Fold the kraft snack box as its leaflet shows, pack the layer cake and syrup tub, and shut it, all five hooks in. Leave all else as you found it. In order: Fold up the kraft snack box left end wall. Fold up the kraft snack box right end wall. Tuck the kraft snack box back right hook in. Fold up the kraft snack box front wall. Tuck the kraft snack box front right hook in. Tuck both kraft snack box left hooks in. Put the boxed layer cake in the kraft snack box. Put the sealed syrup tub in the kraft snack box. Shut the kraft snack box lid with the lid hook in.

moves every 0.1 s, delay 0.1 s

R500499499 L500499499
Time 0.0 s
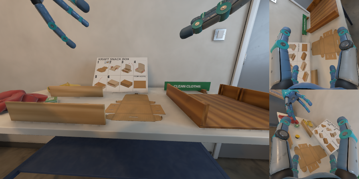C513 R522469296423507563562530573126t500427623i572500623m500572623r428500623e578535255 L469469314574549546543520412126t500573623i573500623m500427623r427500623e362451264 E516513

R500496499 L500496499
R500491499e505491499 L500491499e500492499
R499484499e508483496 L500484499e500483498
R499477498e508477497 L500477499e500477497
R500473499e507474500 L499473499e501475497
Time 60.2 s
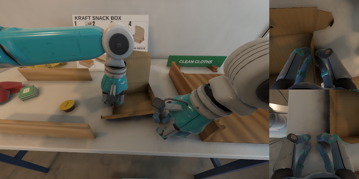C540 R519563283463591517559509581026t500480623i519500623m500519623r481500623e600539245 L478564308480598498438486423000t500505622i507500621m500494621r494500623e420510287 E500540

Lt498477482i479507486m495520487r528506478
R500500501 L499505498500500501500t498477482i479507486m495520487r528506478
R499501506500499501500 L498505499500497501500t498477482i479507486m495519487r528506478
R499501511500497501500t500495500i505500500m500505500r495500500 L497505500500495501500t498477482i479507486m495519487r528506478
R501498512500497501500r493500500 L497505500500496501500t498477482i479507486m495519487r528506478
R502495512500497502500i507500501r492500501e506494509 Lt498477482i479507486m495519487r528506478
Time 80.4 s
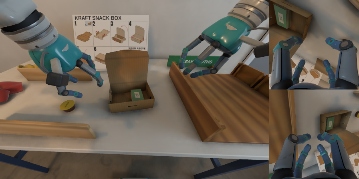C540 R539533310457590507432462563027t500480624i520500623m500520623r480500623e621503269 L456540305508594532484533407073t500543623i543500623m500457623r457500623e382500274 E500540

L448522494481481512500e483493488
L457521495482484511500
L477511497490492507500
hold
L501499499
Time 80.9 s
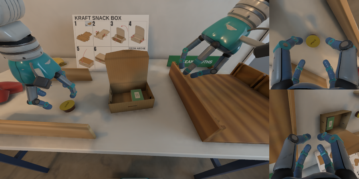C540 R539533310457590507432462563027t500480624i520500623m500520623r480500623e621503269 L438548302489599510502510401073t500543623i543500623m500457623r457500623e377498271 E500540

L501499499500500500500
hold
L500499500
L500510501500499500500
L500524503500499499500
L500529502
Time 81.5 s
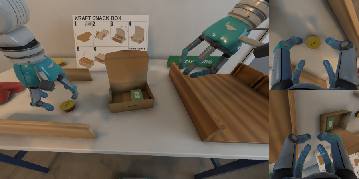C540 R539533310457590507432462563027t500480624i520500623m500520623r480500623e621503269 L438553303490599509503509400073t500543623i543500623m500457623r457500623e377501270 E500540

L500527501t500498500i497500500m500503500r503500500
L500520500m500504499
L500512499t500494499i491500498m500509498r509500499
L500505499t500499500i499500500m500501500r501500500
Lt500495499i493500499m500507499r507500499
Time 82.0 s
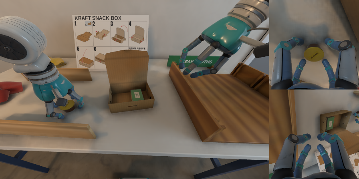C540 R539533310457590507432462563027t500480624i520500623m500520623r480500623e621503269 L438563303490599509503510400063t500539622i537500622m500463622r463500622e378506268 E500540

Lt500499501i501500501m500498501r499500501
Li498500501m500502501r501500501
Lt500492501i492500501m500508501r508500501
Lt500488500i488500500m500512500r512500500
Lt500488500i488500500m500513500r512500500
Lt500488500i488500500m500511500r512500500
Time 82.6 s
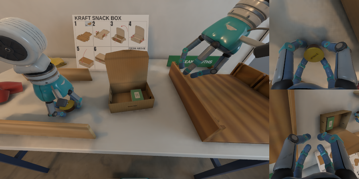C540 R539533310457590507432462563027t500480624i520500623m500520623r480500623e621503269 L438563303490599509503510401042t500528623i527500623m500473623r472500623e378506268 E500540

Lt500496499i494500498m500506498r506500498
Lt500493497i489500495m500511495r511500495
Lt500489494i483500491m500517491r517500491
Li484500493m500516493r516500493
Lm500515494r515500494
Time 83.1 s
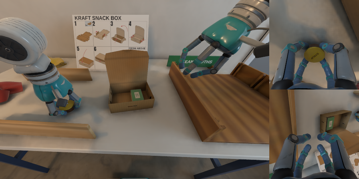C540 R539533310457590507432462563027t500480624i520500623m500520623r480500623e621503269 L438563303490599509503510401036t500526623i525500623m500476622r475500622e378506268 E500540

hold
hold
L500491499m500514494
L500481499
L500468500
L503461499501501499500
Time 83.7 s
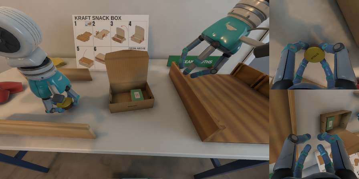C540 R539533310457590507432462563027t500480624i520500623m500520623r480500623e621503269 L438556303490599510503510401036t500526623i525500623m500476622r475500622e377502269 E500540

L517470492506507496500
L532485486513514493500
L538492487518518490500
L540493492518519489500e505510499
L546493502512519493500e520507515
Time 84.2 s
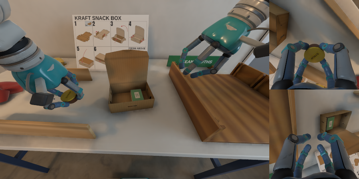C540 R539533310457590507432462563027t500480624i520500623m500520623r480500623e621503269 L455547299509594533481534408036t500526623i525500623m500476622r475500622e379504270 E500540

L553491511504519499500
L555491516499518503500
L551492516496517507500
L545493515489515515500
L538493513483511521500
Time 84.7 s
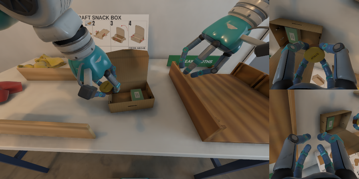C540 R539533310457590507432463563027t500480624i520500623m500520623r480500623e621503269 L482543307509597525449526418036t500526623i525500623m500476622r475500622e406500288 E500540

L523494507488506514500
L507496501496502505500
hold
hold
L499509507501499499500
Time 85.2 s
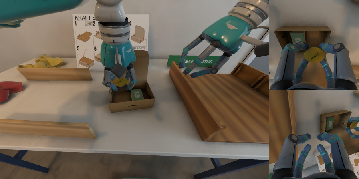C540 R539533310457590507432462563027t500480624i520500623m500520623r480500623e621503269 L488542309497599513442509419036t500526623i525500623m500476622r475500622e418496293 E500540

L496519514
L496527511
L499530505i484501494r514501495
L500530501
L500526499
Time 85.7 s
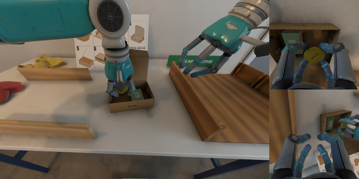C540 R539533310457590507432462563027t500480624i520500623m500520623r480500623e621503269 L487556313498599514443510418036t500526623i525500623m500476622r475500622e417503290 E500540

L500519499i484501494r514501495
L500512499i484501494r514501495
L500505499i484501494r514501495
L500501499t500492497i488501495m501511496r511501496
Lt500497499i496500499m500504499r504500499
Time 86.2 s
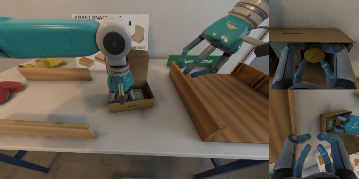C540 R539533310457590507432463563027t500480624i520500623m500520623r480500623e621503269 L487563313498599514443510418036t500526623i525500623m500476622r475500622e418506289 E500540

Lt500501500i501500500m500499500r499500500
Lt500502500i502500500m500498500r498500500
Lt500503500i503500500m500497500r497500500
Lt500504500i504500500m500496500r496500500
Lt500508500i508500500m500492500r493500500
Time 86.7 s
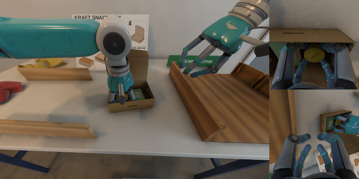C540 R539533310457590507432462563027t500480624i520500623m500520623r480500623e621503269 L487563313498599514443510418043t500529623i528500623m500473623r472500623e418506289 E500540

Lt500508500
Lt500508500i505500500
Lt500506500
hold
Lt500500501
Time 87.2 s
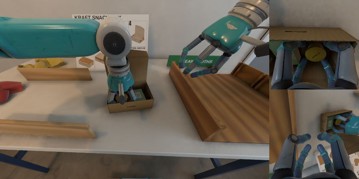C540 R539533310457590507432462563027t500480624i520500623m500520623r480500623e621503269 L487563313498599514443510418059t500538623i534500623m500466623r466500623e418506289 E500540

Lt500497500i494500499m500506499r506500499
Lt500491499i488500497m500512497r512500497
Lt500487497i482500495m500517495r517500495
R500496502 L500498500t500500501i505500501m500495501r495500501
R500483513500499499500 L500489499t500504501i510500502r490500502
R499472527501500497500 L500477499t500506501i512500502m500487503r488500502
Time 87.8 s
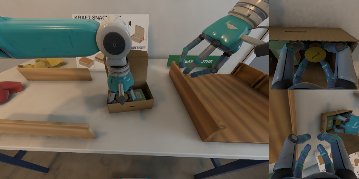C540 R539532311457590507432463563027t500480624i520500623m500520623r480500623e620502271 L487562313498599514443510418044t500531623i528500622m500474621r472500622e418505289 E500540

R497476536509504488500 L500467499t500502500i506500501m500494501r494500501e498483507
R494487539518508481500 L500461497i501500500r499500500e498479509
R485493534519508482500 L501461492r501500500e499483507
R474497527513506488500 L498466486500500499500t500496500i496500500m500504500r504500500
R460498521506502495500 L476472485500502492500t500488500i488500500m500512500r512500500
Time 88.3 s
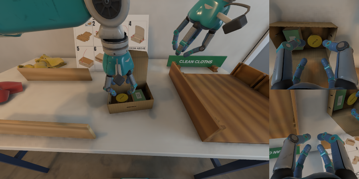C540 R535524331481593531429465562027t500480624i519500623m500520623r480500623e605493286 L487545311498599514443511418056t500535623i535500623m500465623r465500623e416497292 E500540

R449500516501499501500 L452478486500504485500
R447501511496497505500 L438481486501504482500t500489500i488500500m500512500r512500500
R453503508491495507500 L435480485501504482500t500496499i493500498m500507498r506500498
R463506508482491511500 L438480485501505482500t500485493i478500490m500522490r521500490
R469508507475489514500 L444482487501505483500t500498499i496500499m500504499r503500499
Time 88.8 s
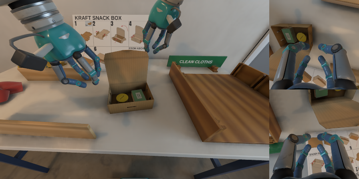C540 R510526339475594522428467561027t500480624i519500623m500520623r480500623e583493295 L460533303527595515443529423029t500521623i521500622m500479622r478500622e373494269 E500540

R476509506475490513500 L466489492501503489500t500488495i483500492m500517492r517500492
R482509505477491512500 Lt500505504i508500505m500492505r493500505
R484509503480492511500 Lt500497499i495500498m500505498r505500498
R480505495489495506500 L500499501t500507503i510500505m500489505r490500505
R478500489 Lt500505502i507500503r493500503
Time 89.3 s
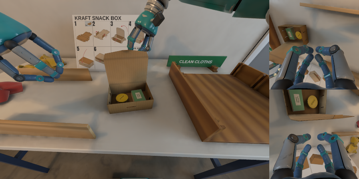C540 R497531341455586476424477561027t500480624i519500623m500520623r480500623e564492296 L448529300540590515445537426013t500515621i512500620m500489620r488500619e364489258 E500540

R486498492
hold
hold
hold
hold
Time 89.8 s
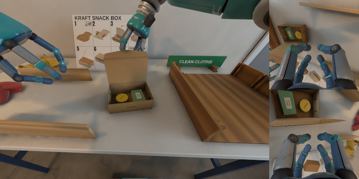C540 R492531338455586476424477560027t500480624i519500623m500520623r480500623e562492296 L448529301540590515445537425026t500520623i519500623m500481623r480500623e364489258 E500540

hold
R501499498
hold
hold
R500498499
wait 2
R502492492500501500500
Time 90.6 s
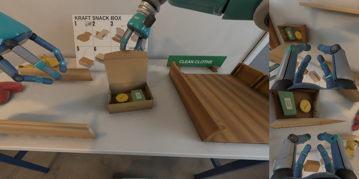C540 R492531338455586476424477560027t500480624i519500623m500520623r480500623e562492296 L448529301540590515445537425026t500520623i519500623m500481623r480500623e364489258 E500540

R505483481500502499500
R507484470
R507493462
R507504458500500500500
R507512459e525522488
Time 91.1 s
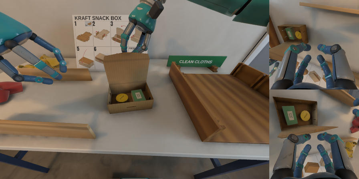C540 R495527324455586477425477562027t500480624i519500623m500520623r480500623e575500293 L448529301540590515445537425026t500520623i519500623m500481623r480500623e364489258 E500540

R504519464t500491499i509500500m500508500r491500500
R499524470t500487499i510500500m500510500r490500500
R498528475t500487499
R500532479t500490499m500505500
R497530481503498502500
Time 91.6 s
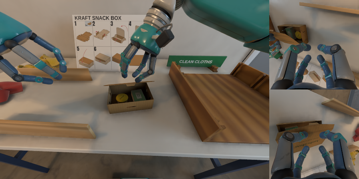C540 R496539307455586477425477562047t500468622i528500623m500528623r472500623e582512286 L448529301540590515445537425026t500520623i519500623m500481623r480500623e364489258 E500540

R488523481508494506500t500501501
R487515484510491508500t500504501
R495509491510491507500t500505501
R503506495511490508500
R506504496515488511500
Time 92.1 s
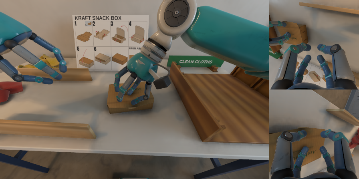C540 R493549299448584483421460547047t500470623i529500623m500529623r471500623e586519279 L448529301540590515445537425026t500520623i519500623m500481623r480500623e364489258 E500540

R507505496519486512500
R507507496522485512500
R506508496522488510500
R505508496521491508500t500494502r499500501
R504507497520493506500
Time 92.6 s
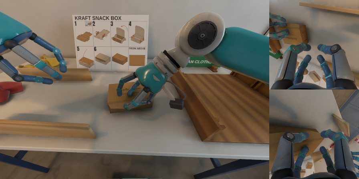C540 R495552297433574498426433508043t500473622i529500623m500529623r471500623e597524270 L448529301540590515445537425026t500520623i519500623m500481623r480500623e364489258 E500540

R504507499519492504500t500495502r499500501
R504506500518491501500t500496501
R504506500517490499500
R503505501513491498500
R502503501508493498500t500499500
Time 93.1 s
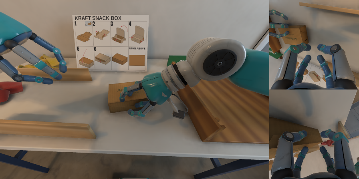C540 R496554296428569510431433472048t500469624i529500623m500529623r469500624e602524267 L448529301540590515445537425026t500520623i519500623m500481623r480500623e364489258 E500540

R502502502504496498500
R501501501
Rt500499500r503500499
Rr504500499
Rt500499500
R501497498497503500500t500501500r505500499
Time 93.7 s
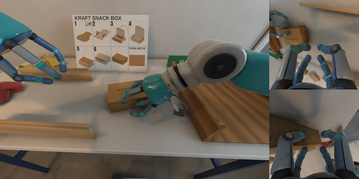C540 R497555297429569511432435465047t500469623i529500623m500529623r468500624e602523267 L448529301540590515445537425026t500520623i519500623m500481623r480500623e364489258 E500540

R502493494492508499500t500499500i501500500m500501500r504500499
R505481489486513497500t500494500i507500500m500507500r496500499
R510466486482517495500r493500500
R521465494482519493500
R534475509485520493500
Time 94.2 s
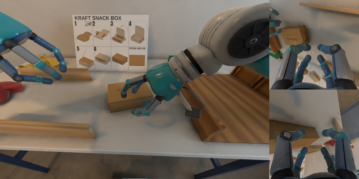C540 R502544293437577510423436500059t500463623i535500624m500535623r466500623e603522269 L448529301540590515445537425026t500520623i519500623m500481623r480500623e364489258 E500540

R541481519486520494500
R543482521487519495500r498500500
R543483521487519494500r499500500
R542483520487519494500
R542483521487519494500
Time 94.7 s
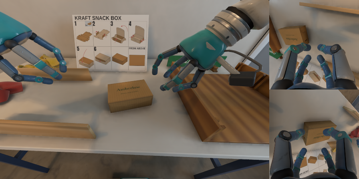C540 R526535304450586510424451543060t500463623i536500624m500536623r464500623e614512270 L448529301540590515445537425026t500520623i519500623m500481623r480500623e364489258 E500540

R542483521487519494500
R531487515490515496500
R514493506
hold
hold
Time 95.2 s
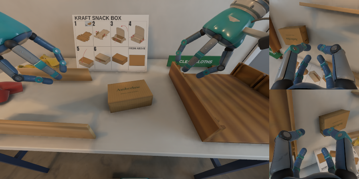C540 R539530310458590508433463564060t500463623i536500624m500536623r464500623e618506270 L448529301540590515445537425026t500520623i519500623m500481623r480500623e364489258 E500540

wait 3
R499499500
hold
hold
R500499499
hold
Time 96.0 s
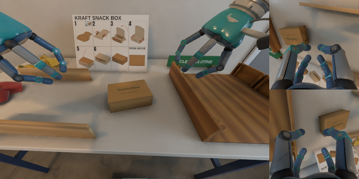C540 R538530311458590508433463564060t500463623i536500624m500536623r464500623e618506270 L448529301540590515445537425026t500520623i519500623m500481623r480500623e364489258 E500540

hold
hold
hold
hold
hold
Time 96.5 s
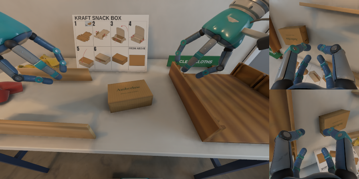C540 R538530311458590508433463564060t500463623i536500624m500536623r464500623e618506270 L448529301540590515445537425026t500520623i519500623m500481623r480500623e364489258 E500540

done
